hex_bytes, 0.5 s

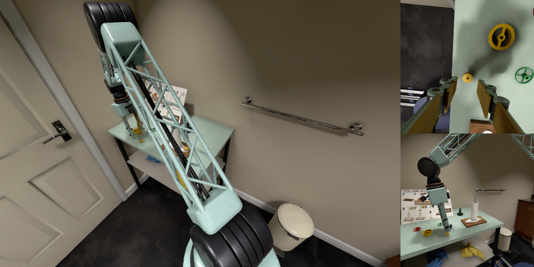R -424 668 807, 17 98 -12, 55 0 83, 48. Camera 740, 0 63 77, 100 0 0

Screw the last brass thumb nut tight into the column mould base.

8237FF8AE800800800B9F
